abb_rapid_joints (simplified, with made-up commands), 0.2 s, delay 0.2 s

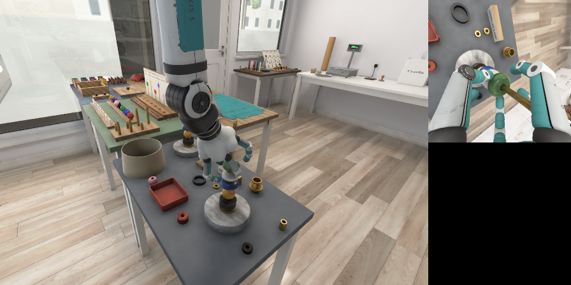R joints -7 49 126 0 -28 72, 561 58 207, 54 6 -84, 37 -91 17, 55, tips 0 -32 146, 42 -14 147, 27 36 147, -17 25 146, -49 -17 146. Torso joints 850. Base. Camera 241 -292 528, 53 71 -48, 81 -58 4
MoveAbsJ [-6.6,49.1,125.8,0.1,-27.8,71.9], v10, fine, tool0;
g_MoveTo 55.2;
Set_thumb [0.0,-32.1,145.7];
Set_index [42.3,-14.4,146.6];
Set_middle [26.9,35.9,147.2];
Set_ring [-17.1,24.6,146.2];
Set_little [-49.0,-16.6,146.2];
Set_torso [849.8];
Set_base [0.0,0.0,0.0];

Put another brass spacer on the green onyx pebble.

MoveAbsJ [-6.6,49.0,125.9,0.2,-27.9,71.9], v10, fine, tool0;
g_MoveTo 62.6;
Set_thumb [0.0,-38.5,145.9];
Set_index [39.7,-13.2,146.6];
Set_middle [24.4,32.6,146.2];
Set_ring [-22.3,30.8,146.4];
Set_little [-47.1,-15.5,146.2];
